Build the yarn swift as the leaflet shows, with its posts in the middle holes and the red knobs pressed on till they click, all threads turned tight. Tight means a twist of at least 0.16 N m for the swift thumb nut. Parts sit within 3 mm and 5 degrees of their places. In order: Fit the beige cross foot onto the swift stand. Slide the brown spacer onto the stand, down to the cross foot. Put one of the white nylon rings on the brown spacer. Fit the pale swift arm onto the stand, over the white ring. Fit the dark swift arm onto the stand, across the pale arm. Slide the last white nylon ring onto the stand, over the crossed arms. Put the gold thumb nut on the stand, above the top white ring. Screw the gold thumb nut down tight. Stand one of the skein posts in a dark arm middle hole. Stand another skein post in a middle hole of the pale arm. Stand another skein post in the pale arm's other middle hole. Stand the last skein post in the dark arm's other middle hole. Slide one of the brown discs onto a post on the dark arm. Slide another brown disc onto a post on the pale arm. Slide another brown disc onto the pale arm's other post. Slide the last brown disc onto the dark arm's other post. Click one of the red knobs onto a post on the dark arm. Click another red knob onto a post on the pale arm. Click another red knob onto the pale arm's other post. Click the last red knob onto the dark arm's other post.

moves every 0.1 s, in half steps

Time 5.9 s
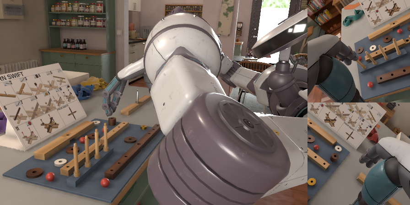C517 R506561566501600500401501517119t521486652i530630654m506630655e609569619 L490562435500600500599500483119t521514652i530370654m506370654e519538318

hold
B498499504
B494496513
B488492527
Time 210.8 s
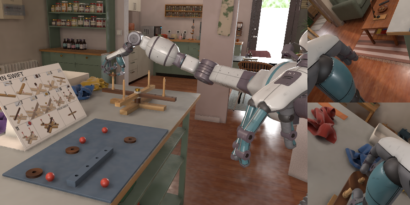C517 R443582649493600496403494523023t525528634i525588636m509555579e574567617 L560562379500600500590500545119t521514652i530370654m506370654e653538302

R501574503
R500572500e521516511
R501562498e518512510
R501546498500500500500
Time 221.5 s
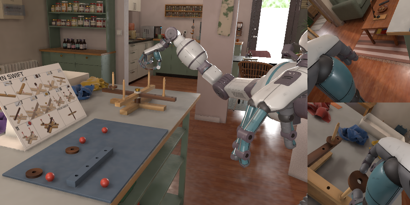C517 R495573672492600495402493521024t525527634i526587635m509555579e603588626 L560562379500600500590500545119t521514652i530370654m506370654e653538302

hold
R498502499501500494500
R496504498501500489500
hold
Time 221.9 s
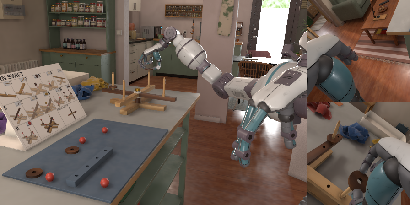C517 R495574671496600496402497521024t525527634i526587635m509555579e602586626 L560562379500600500590500545119t521514652i530370654m506370654e653538302

hold
hold
hold
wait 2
R500504500
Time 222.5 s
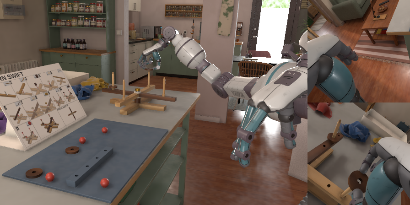C517 R495574671497600496402498521024t525527634i526587635m509555579e602586626 L560562379500600500590500545119t521514652i530370654m506370654e653538302

R500510500
R500512500
R500512500
R500512500
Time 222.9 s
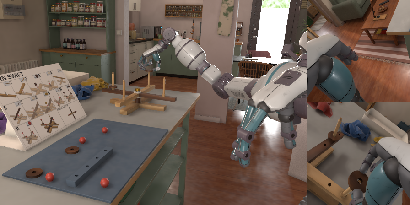C517 R495576671497600496402498521024t525527634i526587635m509555579e603587626 L560562379500600500590500545119t521514652i530370654m506370654e653538302

R500512500
R500512500
R500510500
hold
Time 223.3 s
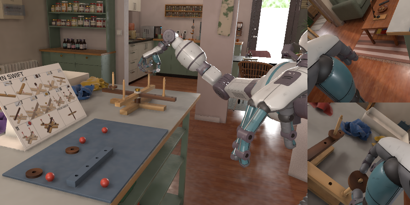C517 R495579671497600496402498521024t525527634i526587635m509555579e604588626 L560562379500600500590500545119t521514652i530370654m506370654e653538302

hold
hold
R500528500
R500556500
R502574501
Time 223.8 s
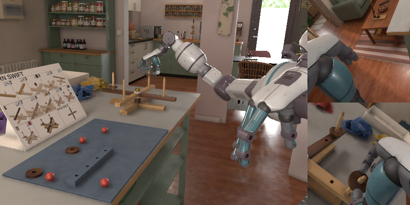C517 R495584671497600496402498521024t525527634i526587635m509555579e606591626 L560562379500600500590500545119t521514652i530370654m506370654e653538302

R502572501
R501562498
R501550498
R501528498
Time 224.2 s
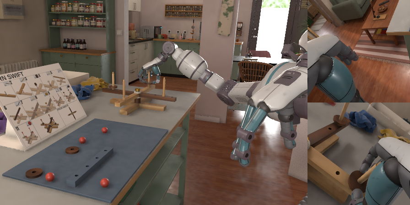C517 R495597671497600496402498521024t525527634i526587635m509555579e610597625 L560562379500600500590500545119t521514652i530370654m506370654e653538302

hold
hold
hold
R500498500t503522491i502481494
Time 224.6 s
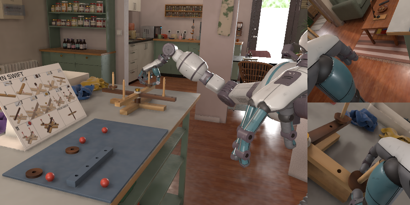C517 R495598671497600496402498521024t525527634i526587635m509555579e611598625 L560562379500600500590500545119t521514652i530370654m506370654e653538302

Rt501510497i500491498e501490503
R499498502t500499500i500499500
Ri501500499
R500500500t500498500i501501499
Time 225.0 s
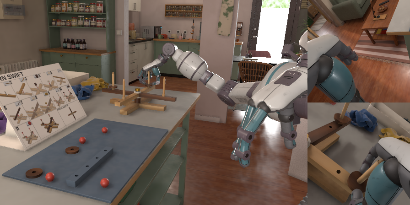C517 R495598671497600496402498521025t525526634i526588636m509555579e611597625 L560562379500600500590500545119t521514652i530370654m506370654e653538302

R500496500i500502500
R500470500t500498500i500503500
R500438500t499495504i499506503m500499502
R500408500i498506504m500499507
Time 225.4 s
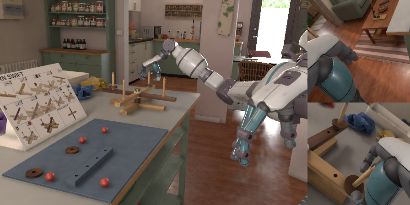C517 R495590672496600496402497521031t524523636i525593637m509555580e609595625 L560562379500600500590500545119t521514652i530370654m506370654e653538302

R500392500i498504503m500498509
R498384499m500499509e452436504
R497384496501498498500m500500507
R495386484
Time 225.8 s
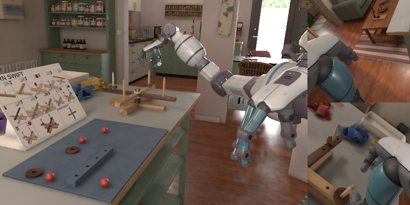C517 R495566671496600495402497520033t524521638i524595639m509554591e600584626 L560562379500600500590500545119t521514652i530370654m506370654e653538302

R489396466501498498500
R477420437501498498500m500501501
R468450412501496498500
R464484398501496498500
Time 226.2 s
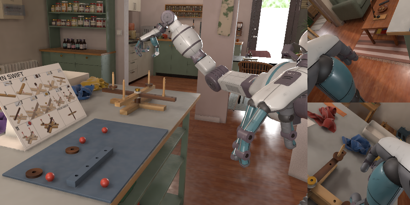C517 R490552657497600496402498518033t524521638i524595639m509554592e591576624 L560562379500600500590500545119t521514652i530370654m506370654e653538302

R463506393500496500500e508506502
R463522393500496500500e514510503
R463530393e514508503
R463536393497496501500
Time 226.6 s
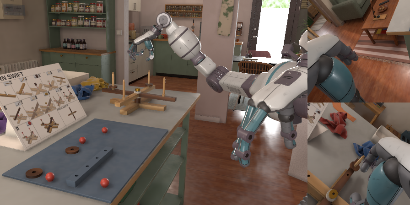C517 R482556635498600497401498516033t524521638i524595639m509555592e593578625 L560562379500600500590500545119t521514652i530370654m506370654e653538302

R463536393497494501500
R463536393
R463534393497496501500
R463534393497496501500
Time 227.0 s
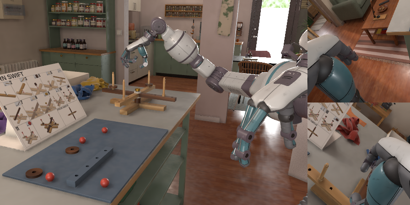C517 R475563614498600496401498513033t524521638i524595639m509555592e593578624 L560562379500600500590500545119t521514652i530370654m506370654e653538302

R464534394497496501500
R463534393499496502500
R463534393500496500500
R463532393500496500500
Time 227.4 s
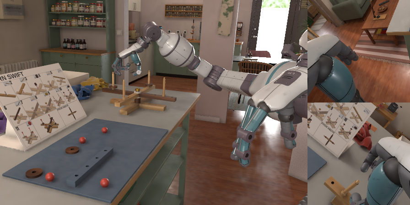C517 R467570592498600496401499511033t524521638i524595639m509555592e588576623 L560562379500600500590500545119t521514652i530370654m506370654e653538302

R464532394497496501500
R464532394497496501500
R464534394499496502500
R462532395499496502500
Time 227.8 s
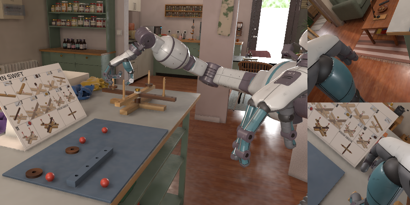C517 R460577570498600496400498508033t524521638i524595639m509555592e581571621 L560562379500600500590500545119t521514652i530370654m506370654e653538302

R463532396499496502500
R464532394499496502500
R464532394499496502500
R464532394499494502500
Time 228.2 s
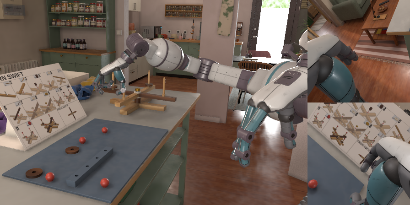C517 R452584549498600496400498505033t524521638i524595639m509555592e571564616 L560562379500600500590500545119t521514652i530370654m506370654e653538302

R463532396
R462532395499496502500e438470459
R463532393499496502500e437474457
R464534394
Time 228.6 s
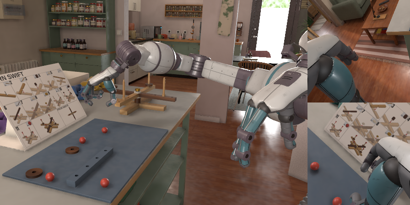C517 R445591527498600496400498502033t524521638i524595639m509555592e559557607 L560562379500600500590500545119t521514652i530370654m506370654e652539302

R464530394499496502500
R463532396
R462532395499496502500
R462532395499496502500
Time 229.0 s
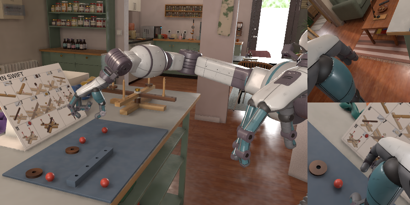C517 R437597505498600496400498500033t524521638i524595639m509555592e545551595 L560562379500600500590500545119t521514652i530370654m506370654e653538302

R463534396e437486427
R466538399499498502500e440496426
R467544409
R476548435
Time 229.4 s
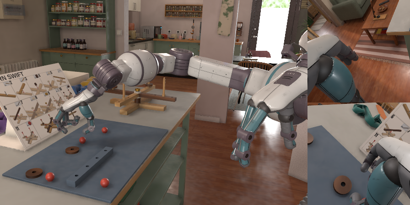C517 R430606485499600495400499498033t524521638i524595639m509555592e533549580 L560562379500600500590500545119t521514652i530370654m506370654e653538302

R487548461
R494532485
hold
hold
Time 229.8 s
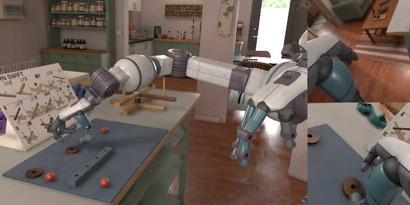C517 R429611482498600495400498499033t524521638i524595639m509555592e530549576 L560562379500600500590500545119t521514652i530370654m506370654e653538302

hold
R500520500
R498540499500498500500
R497546501
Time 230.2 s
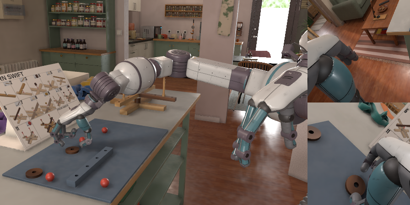C517 R429616482498600495400498498033t524521638i524595639m509555592e530550576 L560562379500600500590500545119t521514652i530370654m506370654e653538302

R497536501t500502497i500498497
R500526500t500505495i501495496
R503520499t500505496
R502510501i501496498
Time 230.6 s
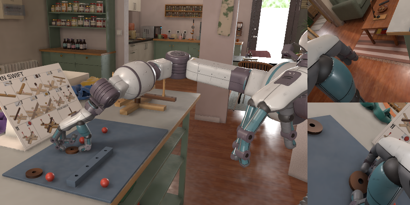C517 R429621482498600495400498498027t524526633i525591636m509555592e529552576 L560562379500600500590500545119t521514652i530370654m506370654e653538302

R500506500t500500501i500499500
Rt500505501i501491497m500500499
Rt501514499i503484494m500499496
Rt502522496i504479491
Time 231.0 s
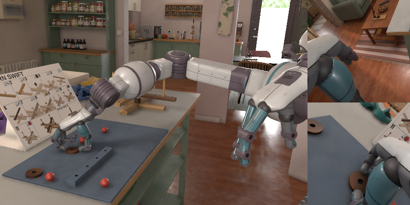C517 R429621482498600495400498498024t523526635i526587634m509554590e529552576 L560562379499600500590501545119t521514652i530370654m506370654e653538302

Rt502522495i503482493m500500496
R498504504t503524490i503479492m500500496
R501488510m500500496
R505466521m500500496e514498521
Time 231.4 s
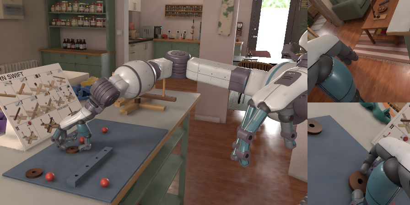C517 R430619483498600495400498498023t523527635i525588635m509554585e530552576 L560562379500600500590500545119t521514652i530370654m506370654e653538302

R514444546499502502500i504478491m500500496e528496540
R523438574500504500500e540498556
R529442593500506500500m500500497e553504570
R530452599500508500500
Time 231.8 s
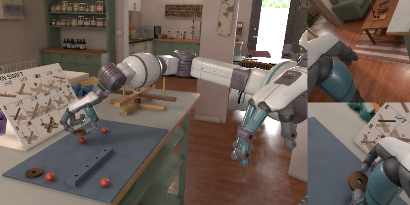C517 R434607498497600495400497501023t523527634i525588635m509554581e538551587 L560562379499600500590500545119t521514652i530370654m506370654e653538302

R530460600500510500500m500501498
R530460600500510500500
R531458601500510500500
R532460604501512498500
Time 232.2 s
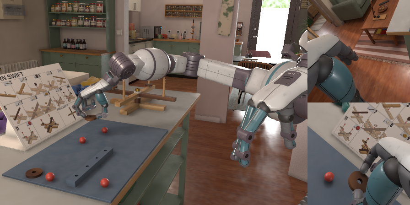C517 R440599519496600495400496508024t523527634i525588635m509555579e550554600 L560562379500600500590500545119t521514652i530370654m506370654e653538302

R531460601501512498500
R531460601500512500500
R531460601500510500500
R530460603501510498500
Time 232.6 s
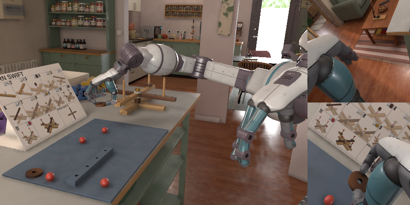C517 R447591540495600495401496516024t523527634i525588635m509555579e563559610 L560562379500600500590500545119t521514652i530370654m506370654e653538302

R529460602501512498500
R530460600500512500500
R531460601500512500500
R531460601500510500500
